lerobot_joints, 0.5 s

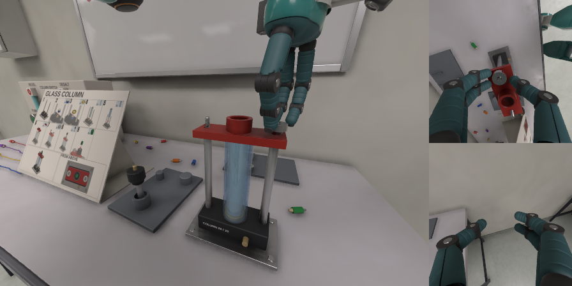R joints 62 84 -36 117 55 -55 139, 593 -293 1105, 84 15 -53, 18 -98 0, 48, tips 0 -33 145, 12 32 146, -12 32 147. L joints 98 65 -67 122 102 -92 83, 377 152 1018, -1 1 -100, -100 -8 1, 31, tips 0 25 146, 12 -23 147, -12 -23 147. Torso joints 468. Base. Head 46 21. Camera 172 67 1057, 65 67 -36, 72 -70 0
{"right_j1.pos": 61.6, "right_j2.pos": 83.6, "right_j3.pos": -35.8, "right_j4.pos": 117.0, "right_j5.pos": 55.1, "right_j6.pos": -54.9, "right_j7.pos": 138.6, "right_grip.pos": 38, "right_thumb_x.pos": 0.0, "right_thumb_y.pos": -33.0, "right_thumb_z.pos": 145.5, "right_index_x.pos": 11.5, "right_index_y.pos": 31.7, "right_index_z.pos": 146.4, "right_middle_x.pos": -11.5, "right_middle_y.pos": 32.2, "right_middle_z.pos": 146.6, "left_j1.pos": 97.8, "left_j2.pos": 65.5, "left_j3.pos": -67.3, "left_j4.pos": 121.8, "left_j5.pos": 102.3, "left_j6.pos": -92.1, "left_j7.pos": 83.4, "left_grip.pos": 24, "left_thumb_x.pos": 0.0, "left_thumb_y.pos": 24.6, "left_thumb_z.pos": 145.7, "left_index_x.pos": 11.5, "left_index_y.pos": -23.3, "left_index_z.pos": 146.7, "left_middle_x.pos": -11.5, "left_middle_y.pos": -23.4, "left_middle_z.pos": 147.0, "t1.pos": 468.1, "forward.pos": 0.0, "left.pos": 0.0, "turn_left.pos": 0.0, "pan.pos": 45.9, "tilt.pos": 20.9}

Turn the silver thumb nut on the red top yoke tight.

{"right_j1.pos": 61.5, "right_j2.pos": 83.4, "right_j3.pos": -36.0, "right_j4.pos": 116.9, "right_j5.pos": 55.0, "right_j6.pos": -54.9, "right_j7.pos": 138.6, "right_grip.pos": 38, "right_thumb_x.pos": 0.0, "right_thumb_y.pos": -32.7, "right_thumb_z.pos": 145.5, "right_index_x.pos": 11.5, "right_index_y.pos": 31.9, "right_index_z.pos": 146.3, "right_middle_x.pos": -11.5, "right_middle_y.pos": 32.3, "right_middle_z.pos": 146.5, "left_j1.pos": 99.4, "left_j2.pos": 65.7, "left_j3.pos": -71.3, "left_j4.pos": 121.8, "left_j5.pos": 102.0, "left_j6.pos": -89.4, "left_j7.pos": 138.7, "left_grip.pos": 25, "left_thumb_x.pos": 0.0, "left_thumb_y.pos": 24.9, "left_thumb_z.pos": 145.8, "left_index_x.pos": 11.5, "left_index_y.pos": -23.5, "left_index_z.pos": 146.6, "left_middle_x.pos": -11.5, "left_middle_y.pos": -23.1, "left_middle_z.pos": 147.0, "t1.pos": 469.1, "forward.pos": -0.2, "left.pos": 0.1, "turn_left.pos": 0.0, "pan.pos": 45.7, "tilt.pos": 20.9}
